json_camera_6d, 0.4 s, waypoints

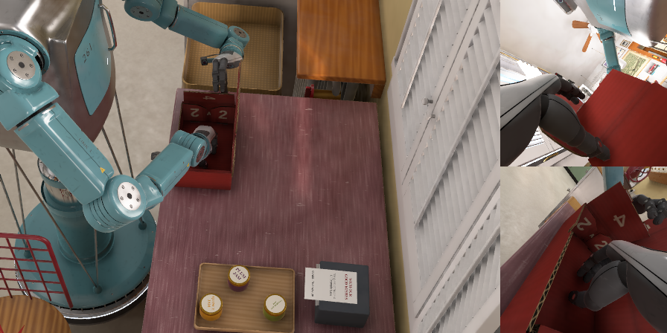R -110 -25 1782, 11 54 84, 23 -83 50, 28, tips 15 25 124, 21 69 125, 4 68 125. L -72 -183 1780, 1 96 -27, 13 27 96, 91, tips 15 7 124, 21 -99 125, 4 -99 125. Base. Camera 2224, 6 -58 -81
{"right": {"position": [-0.110, -0.025, 1.782], "rotation": [-0.967, -0.133, 0.216, 0.227, -0.833, 0.504], "gripper": 0.028, "thumb": [0.015, 0.025, 0.124], "index": [0.021, 0.069, 0.125], "middle": [0.004, 0.068, 0.125]}, "left": {"position": [-0.072, -0.183, 1.780], "rotation": [-0.992, 0.039, 0.119, 0.126, 0.266, 0.956], "gripper": 0.091, "thumb": [0.015, 0.007, 0.124], "index": [0.021, -0.099, 0.125], "middle": [0.004, -0.099, 0.125]}, "base": [0.000, 0.000, 0.000]}

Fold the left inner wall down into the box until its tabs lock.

{"right": {"position": [-0.109, -0.017, 1.788], "rotation": [-0.967, -0.125, 0.221, 0.222, -0.839, 0.497], "gripper": 0.031, "thumb": [0.010, 0.023, 0.125], "index": [0.021, 0.069, 0.125], "middle": [0.004, 0.067, 0.125]}, "left": {"position": [-0.066, -0.178, 1.788], "rotation": [-0.986, 0.067, 0.155, 0.168, 0.279, 0.945], "gripper": 0.064, "thumb": [0.015, -0.012, 0.127], "index": [0.021, -0.086, 0.126], "middle": [0.004, -0.092, 0.125]}, "base": [0.000, 0.000, 0.000]}
